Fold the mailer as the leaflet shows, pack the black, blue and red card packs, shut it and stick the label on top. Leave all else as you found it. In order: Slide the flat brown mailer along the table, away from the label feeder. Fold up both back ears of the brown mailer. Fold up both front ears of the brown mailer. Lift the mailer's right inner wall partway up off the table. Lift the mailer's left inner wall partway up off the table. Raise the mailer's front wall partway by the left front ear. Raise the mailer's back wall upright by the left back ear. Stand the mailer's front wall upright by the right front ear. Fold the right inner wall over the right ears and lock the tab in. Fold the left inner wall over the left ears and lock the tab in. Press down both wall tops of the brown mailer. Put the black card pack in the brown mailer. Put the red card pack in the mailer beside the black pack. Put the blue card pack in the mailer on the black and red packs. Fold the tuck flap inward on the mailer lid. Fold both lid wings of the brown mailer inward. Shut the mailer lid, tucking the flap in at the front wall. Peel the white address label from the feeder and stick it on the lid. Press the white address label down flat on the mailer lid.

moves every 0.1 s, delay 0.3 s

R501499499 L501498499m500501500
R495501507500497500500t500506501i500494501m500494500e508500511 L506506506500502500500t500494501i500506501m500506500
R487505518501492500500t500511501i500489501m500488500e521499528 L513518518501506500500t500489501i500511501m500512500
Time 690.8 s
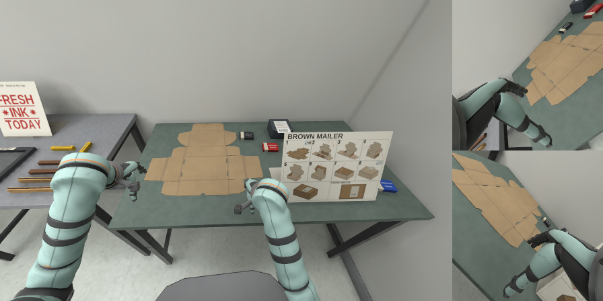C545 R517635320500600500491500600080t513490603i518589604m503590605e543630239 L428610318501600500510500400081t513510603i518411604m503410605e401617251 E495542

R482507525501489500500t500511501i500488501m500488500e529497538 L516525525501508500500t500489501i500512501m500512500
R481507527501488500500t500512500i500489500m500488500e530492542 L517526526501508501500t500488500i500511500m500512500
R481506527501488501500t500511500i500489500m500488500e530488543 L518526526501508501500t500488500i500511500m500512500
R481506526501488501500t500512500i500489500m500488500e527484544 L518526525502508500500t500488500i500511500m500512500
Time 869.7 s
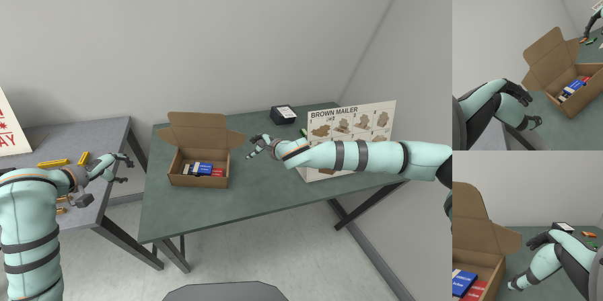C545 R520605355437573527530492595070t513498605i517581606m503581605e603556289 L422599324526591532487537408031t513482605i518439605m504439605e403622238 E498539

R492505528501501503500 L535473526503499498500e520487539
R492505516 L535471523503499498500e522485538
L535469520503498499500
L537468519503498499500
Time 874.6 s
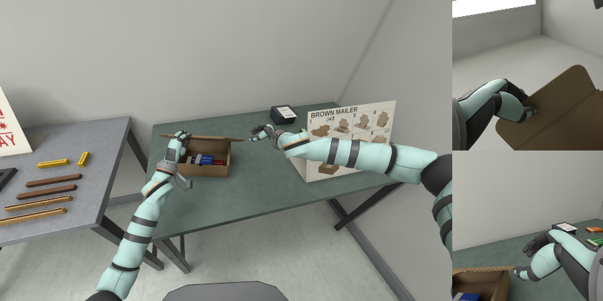C545 R521603370427559534538493592030t513518605i517560605m503561605e601562290 L462596357532517593498598482000t514464603i517455605m503456605e426628245 E498539

L500510504508500499500
hold
L499494497498500500500
L499486493492500500500t502471483
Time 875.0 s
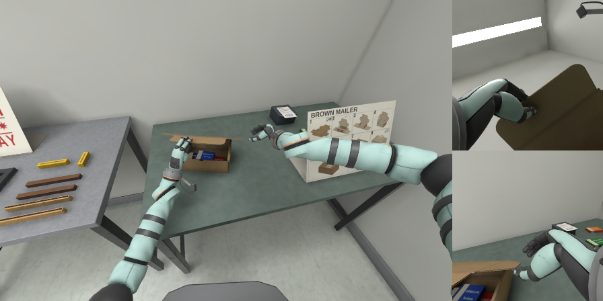C545 R521603370427560534538493592030t513518605i517560605m503561605e601562290 L462603359533497594500600503000t514465603i517455605m503457605e431627248 E498539

L499483493487500501500
L499481495485500501500
L499481496483500501500
L499481498483500501500
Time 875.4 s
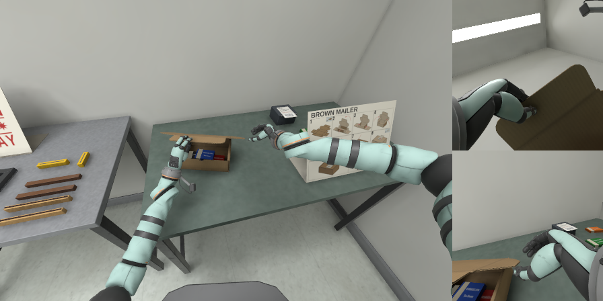C545 R521603370427559534538493592030t513518605i517560605m503561605e601562289 L462600358533505594499600495000t514465603i517455605m503457605e430627246 E498539

L500482500484499501500
L500484500485499501500
L499490499491500501500
hold
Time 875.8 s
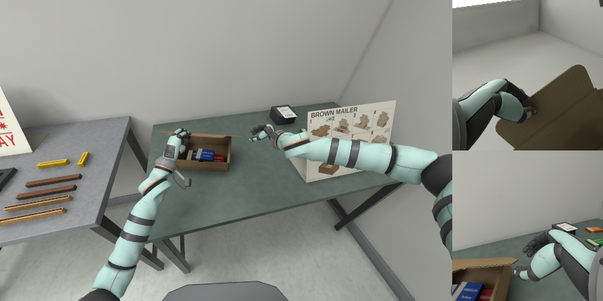C545 R521603370427559534538493592030t513518605i517560605m503561605e601562289 L462593357532529590498595470000t513465603i517455605m503456605e424627246 E498539

hold
hold
hold
Lt501478489i499518491m501512494
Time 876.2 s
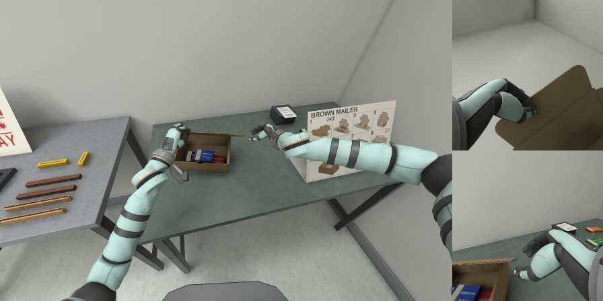C545 R521603370427559534538493592030t513518605i517560605m503561605e601562289 L462590357532540586497591459000t513465603i517456605m503456605e421625249 E498539

Lt500492497i500506497m501504498
Lt500501500i500499500m499500500
Lt500501500i500499500m498499500
Lt500501500i500498500m499498500
Lt500502499i500498499m500498499
Lt500505500i500495500m500493500
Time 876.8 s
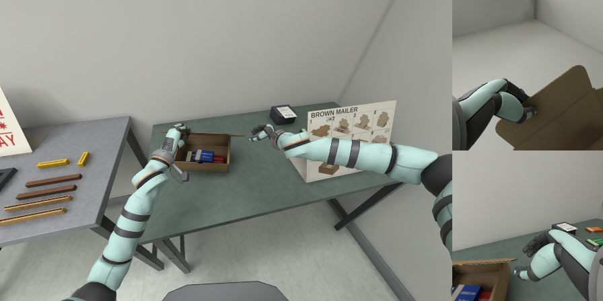C545 R521603370427560534538493592030t513518605i517560605m503561605e601562289 L462590357532539586497591459000t513466604i518455605m504456606e421625249 E498539

Lt500512500i500488499m500487499
Lt500513501i500483500m500486500
Li500485499
Li500489499m501496500
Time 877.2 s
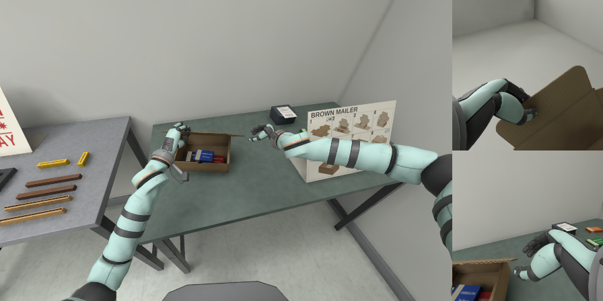C545 R521603370427559534538493592030t513518605i517560605m503561605e601562289 L462590357532539586497591459005t513469603i518451605m503452606e421625249 E498539

Li500500501
L499498497i500505501
L497493485498500499500
L493489475496500498500t500501500
